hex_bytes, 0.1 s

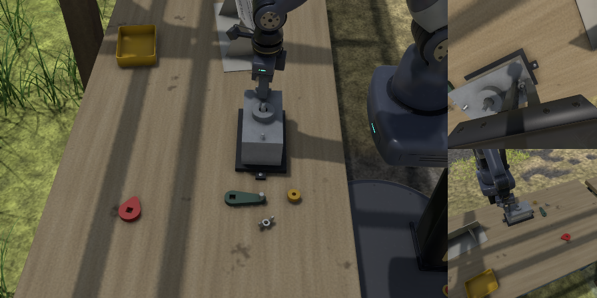R 86 852 943, -1 100 0, 20 0 98, 17. Base. Camera 958, -1 75 66, 100 1 0

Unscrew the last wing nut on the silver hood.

8008008007FF800872930800800800
